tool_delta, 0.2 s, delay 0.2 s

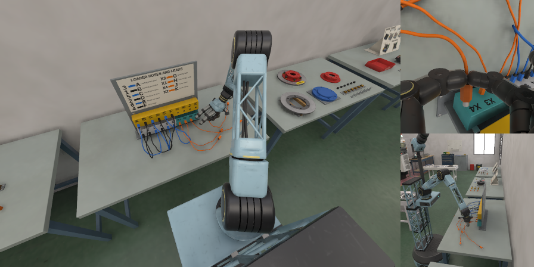R 61 810 771, -49 84 -23, -71 -53 -46, 0, tips 0 -12 159, 30 94 176, 0 10 162, -30 95 176. Base. Camera 914, 0 78 62, 100 0 0

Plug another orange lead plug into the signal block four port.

R462508578494504504500t500520486i500500500m500469476r500499500 B500500500
